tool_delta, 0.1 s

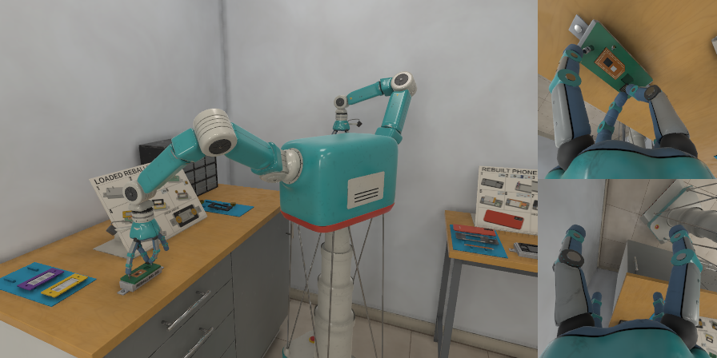R 358 274 1661, 0 100 0, -82 0 -58, 126, tips 0 -73 123, 72 0 123, 0 72 123, -72 0 123. L -368 480 892, 0 100 -1, -90 1 43, 2, tips 0 7 123, 75 0 122, 0 -9 123, -75 0 121. Base. Camera 536, 0 26 97, 100 2 0

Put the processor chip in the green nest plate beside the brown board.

R500500500i500500500 L504504510500500500498t500490494i500500500m500514491r500500500 B500500500
